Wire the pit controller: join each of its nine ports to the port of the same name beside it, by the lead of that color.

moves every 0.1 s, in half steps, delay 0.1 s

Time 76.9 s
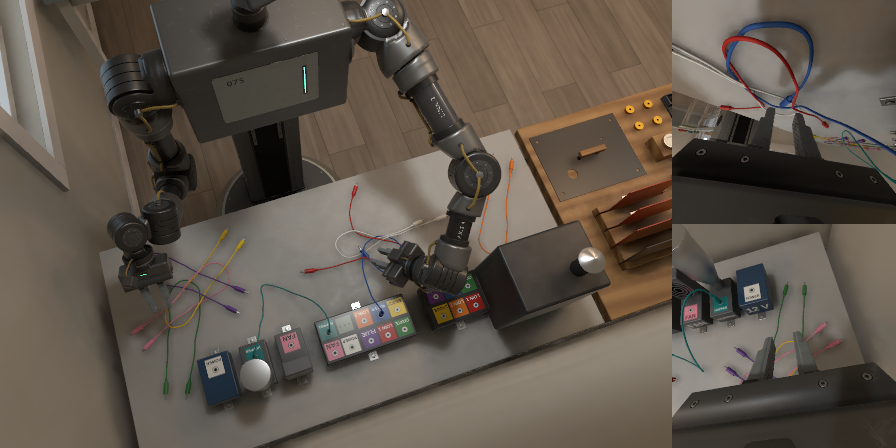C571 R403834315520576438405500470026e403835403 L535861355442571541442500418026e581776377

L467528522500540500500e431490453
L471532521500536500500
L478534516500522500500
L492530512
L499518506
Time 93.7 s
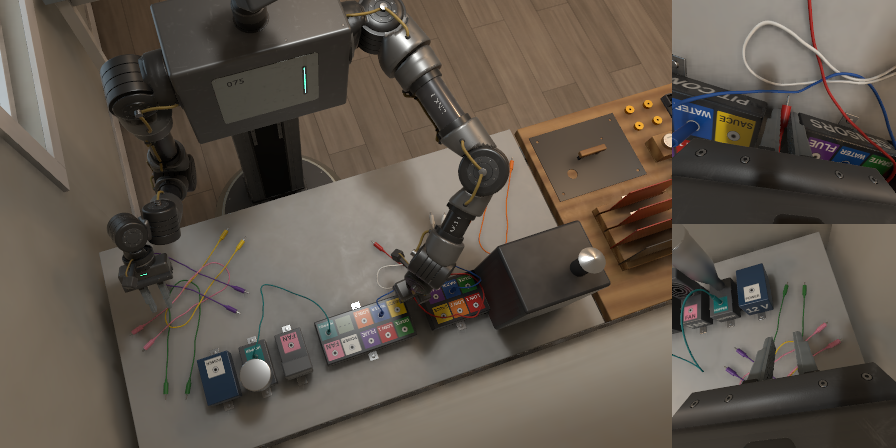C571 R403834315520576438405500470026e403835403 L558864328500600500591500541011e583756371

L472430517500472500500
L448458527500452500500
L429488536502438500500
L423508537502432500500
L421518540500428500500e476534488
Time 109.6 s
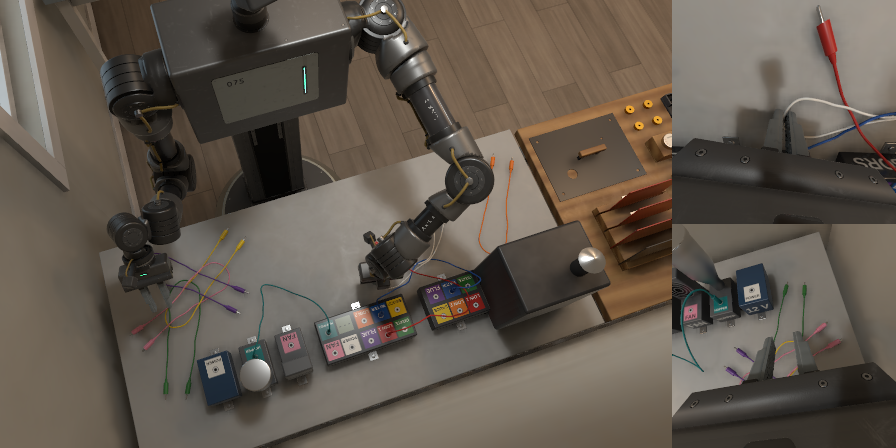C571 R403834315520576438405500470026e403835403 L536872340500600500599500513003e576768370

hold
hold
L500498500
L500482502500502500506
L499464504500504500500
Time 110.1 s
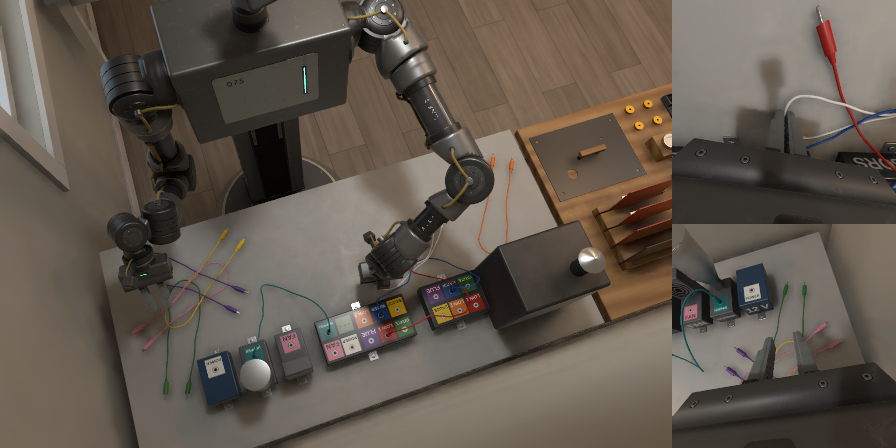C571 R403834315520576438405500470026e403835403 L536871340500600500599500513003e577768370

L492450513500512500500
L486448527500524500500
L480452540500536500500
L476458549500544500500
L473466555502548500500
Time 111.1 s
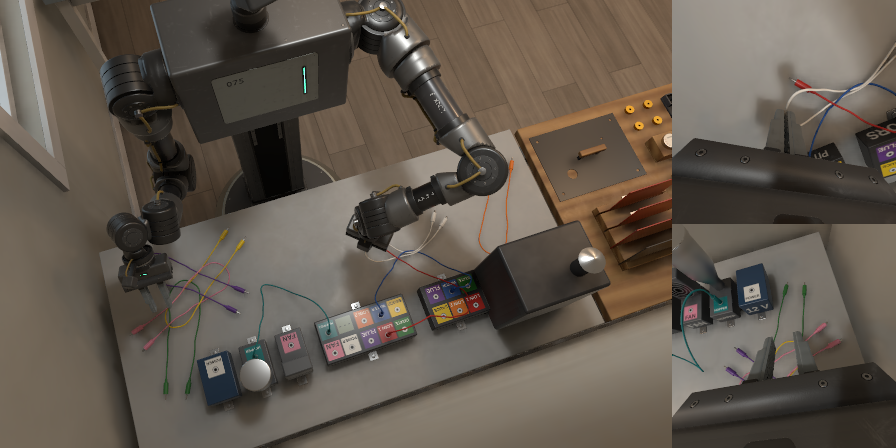C571 R403834315520576438405501470026e403835403 L528856364500600500587500451003e581759370

L493524564502538500500
L493538554502532500500
L495552531500520500500e493540509
L502558510
L507552495
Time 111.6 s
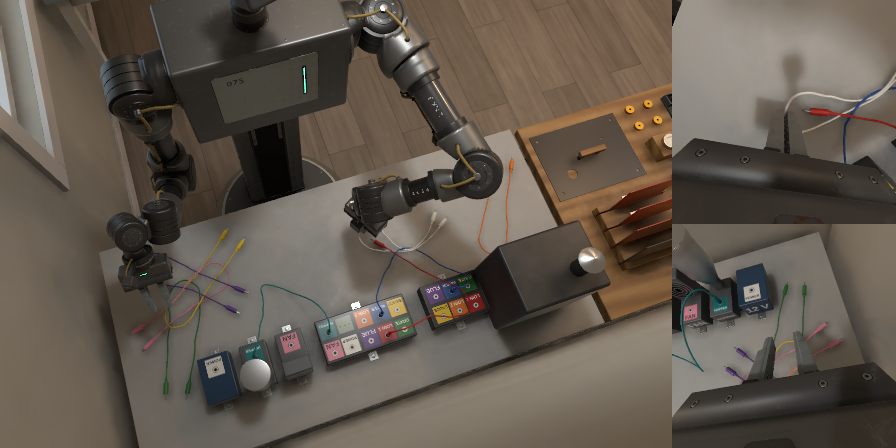C571 R403834315520576438405500470026e403835403 L527865374500600500574500432003e581766372

L509538492
L505520495
hold
hold
hold
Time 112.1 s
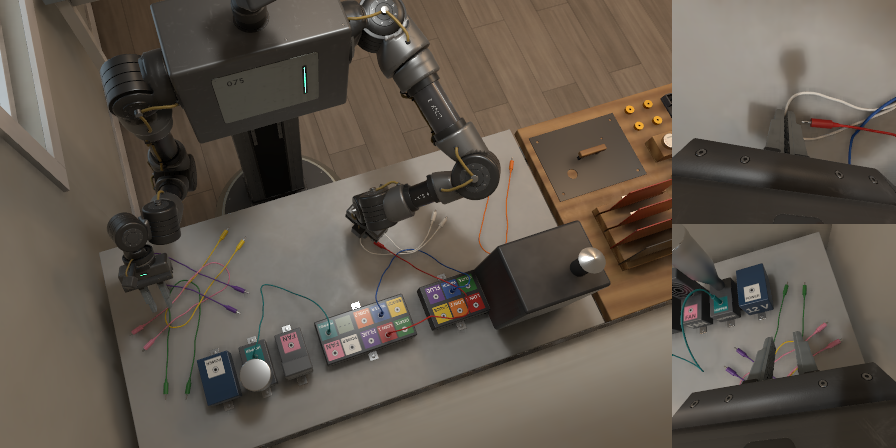C571 R403834315520576438405500470026e403835403 L528872373500600500574500433003e581771375

hold
L500500500500500500510
hold
L500500500
hold
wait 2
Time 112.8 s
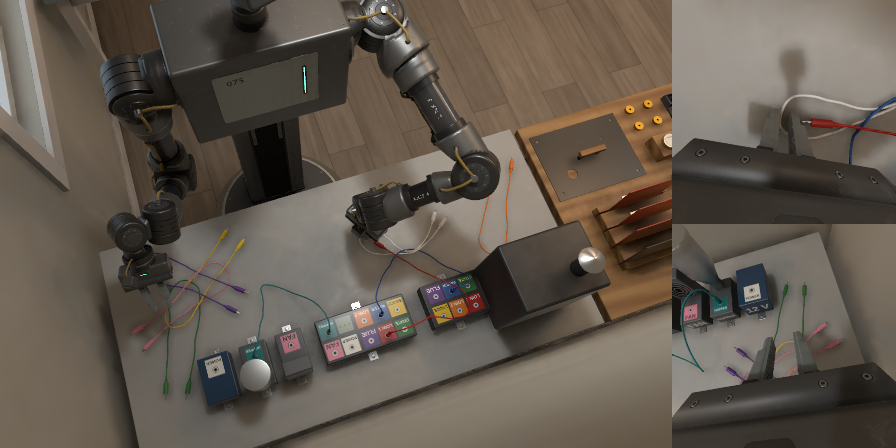C571 R403834315520576438405500470026e403835403 L528872373500600500574500433013e581771375

L500488500
L500468500
L500448500500500500513
L500436500
L500446500
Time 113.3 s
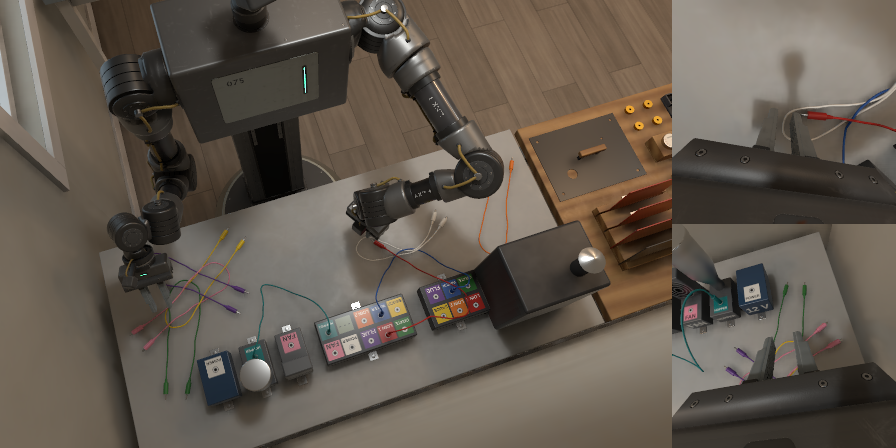C571 R403834315520576438405500470026e403835403 L528863373500600500574500433026e582765373

L500470500
hold
hold
hold
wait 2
L500476500
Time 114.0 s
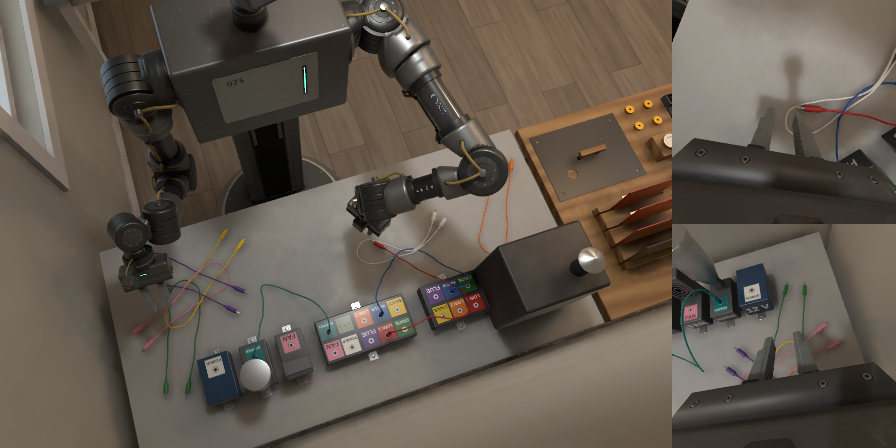C571 R403834315520576438405500470026e403835403 L528859373500600500574500433026e582762372

L502452498500504502500
L509438490505522507500
L516442487509546517500
L525466480511566527500e565462548
L530494475510578535500e562480553
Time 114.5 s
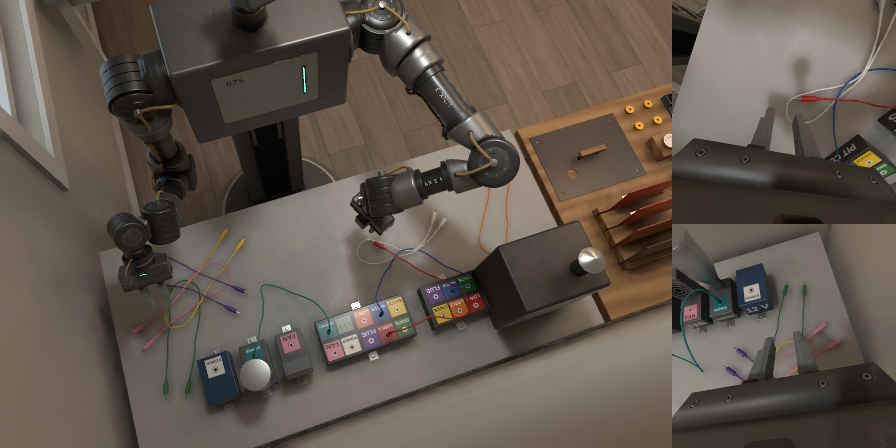C571 R403834315520576438405501470026e403835403 L530847372493600504558508419026e591752377

L536512472507584539500
L536514472503584544500
L534514474498584547500
L534516474492580548500
L533530476488576549500
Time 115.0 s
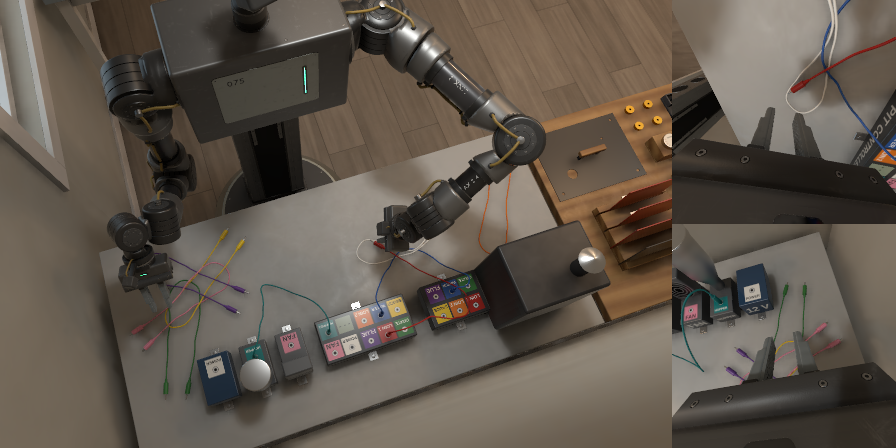C571 R403834315520576438405500470026e403835403 L538850365470593521494520402026e599752384

L529546481488568547500e479522483
L516554489490548536500e469516471
L507550495491526522500e468500467
L502530500495512509500e478494477
L500510500e490496491
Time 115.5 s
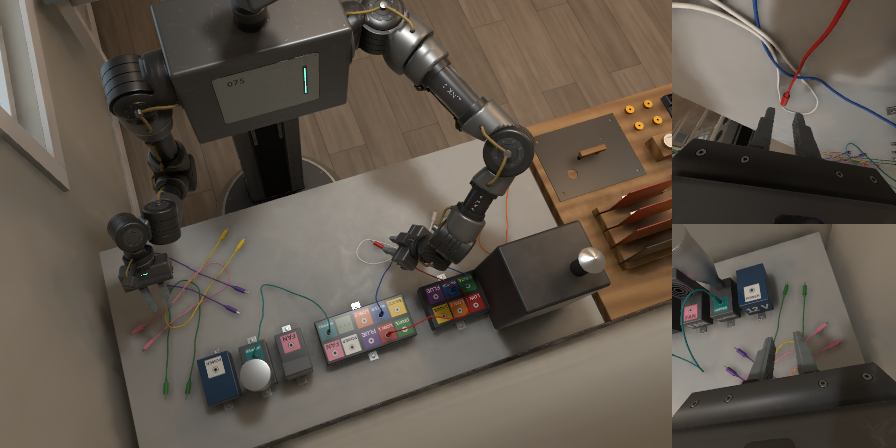C571 R403834315520576438405500470026e403835403 L544861361452582532445500417026e593755379

Le498498498
hold
hold
L500500500500500500494
hold
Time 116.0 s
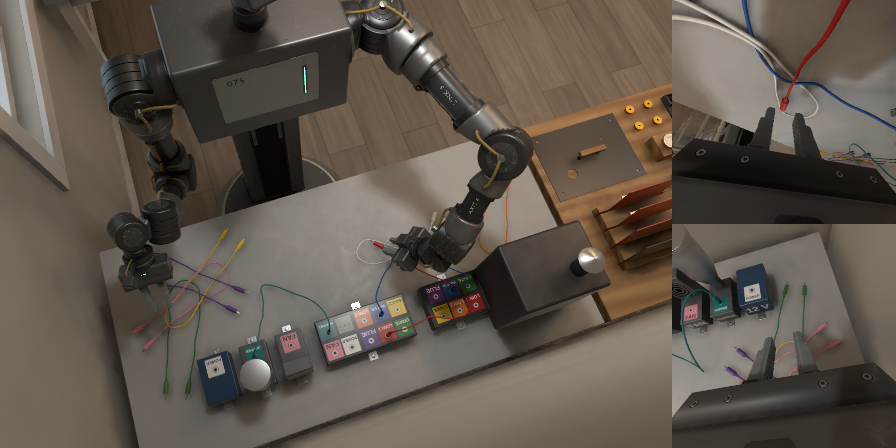C571 R403834315520576438405500470026e403835403 L544862361452582532444500417026e593755378

hold
hold
L489508508500498500500
L469524519500496500500
L461536523500494500500
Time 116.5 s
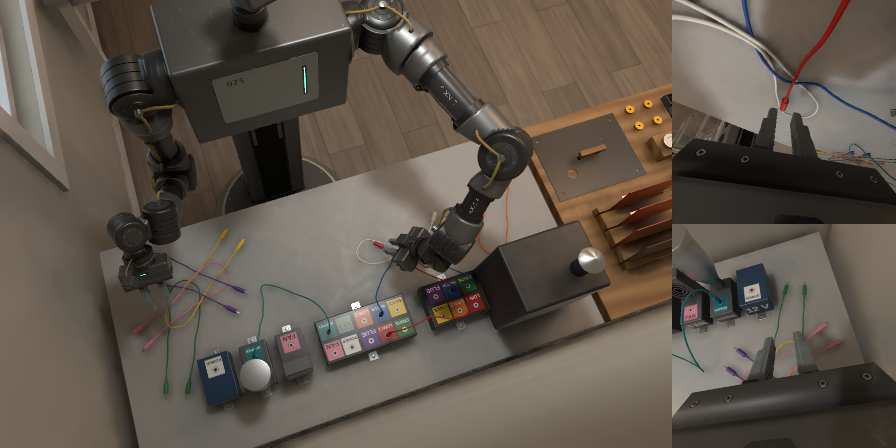C571 R403834315520576438405500470026e403835403 L542863362452582532445500417020e593757379

L474538515
L490530502
L494516491
L494504487
L491500485
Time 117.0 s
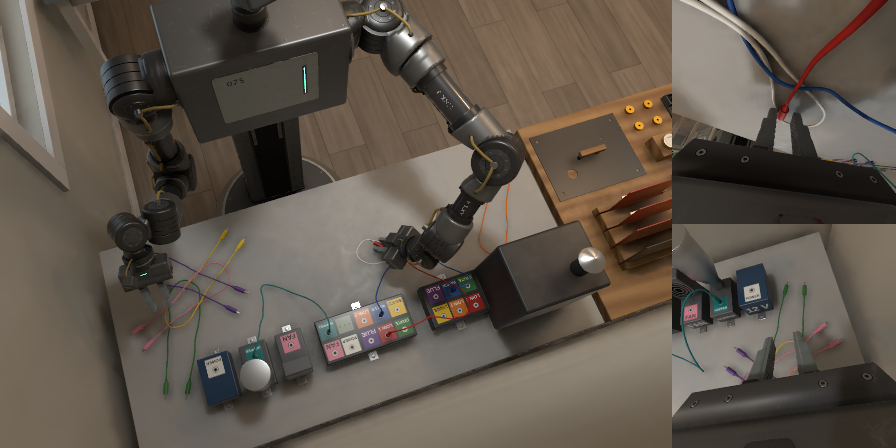C571 R403834315520576438405500470026e403835403 L537870364451582531446500416020e590762378

L492502489
L495504495
L500506500
hold
hold
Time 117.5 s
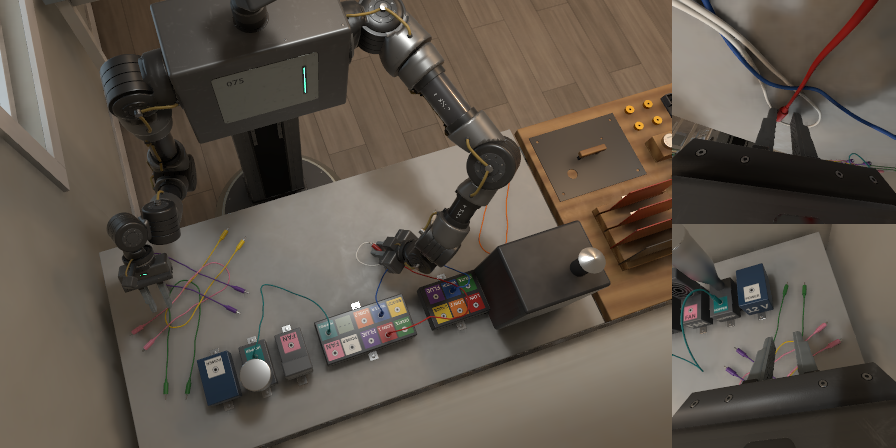C571 R403834315520576438405500470026e403835403 L536870362451582531446500416020e589763377

L500502500500500498480
hold
hold
hold
hold
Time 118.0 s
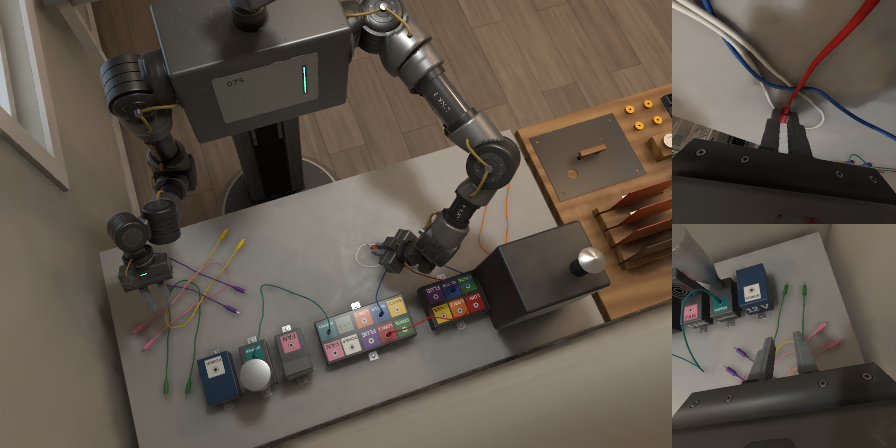C571 R403834315520576438405500470026e403835403 L536870362452582531446500416011e588763377

hold
L513500492
L528500483
L538500475
L540494475
L531472479e503470493
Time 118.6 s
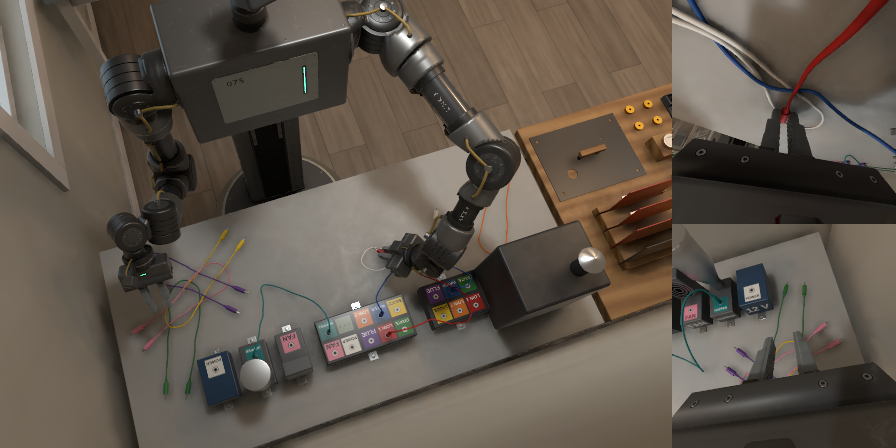C571 R403834315520576438405500470026e403835403 L542870358452582531446500416011e588762376

L522452486
L509446494
L504454499
L500472500
hold
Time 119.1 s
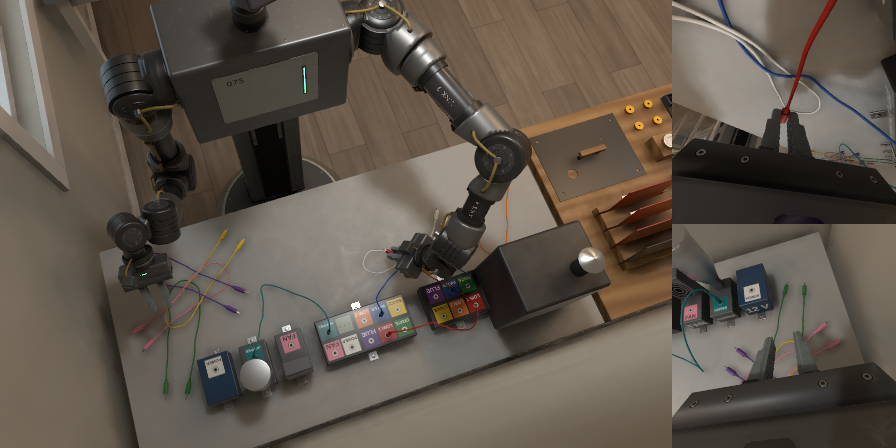C571 R403834315520576438405500470026e403835403 L545859356452582530446500416011e591752377

hold
hold
hold
L506474501
L516446499503496495500
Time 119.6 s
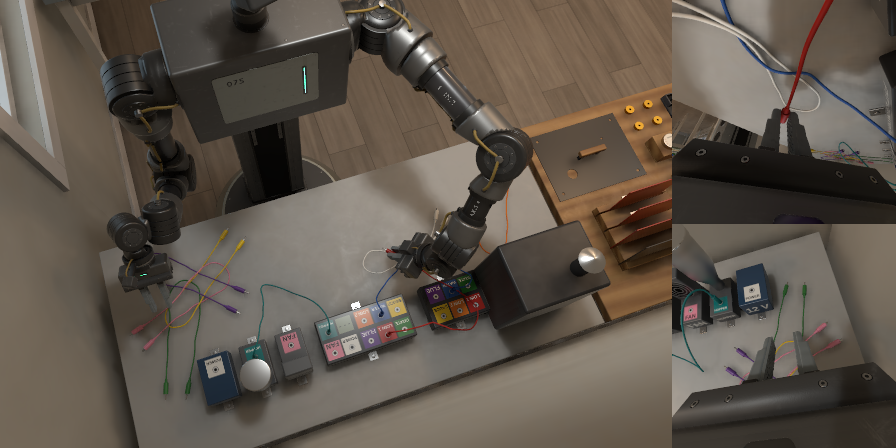C571 R403834315520576438405500470026e403835403 L546858356452582531446500416011e592752377

L538424496509478478500
L554424495513460459500
L573434486505456436500e512430512
L583452476494466418500e490448491
L595468450482480408500e461460464
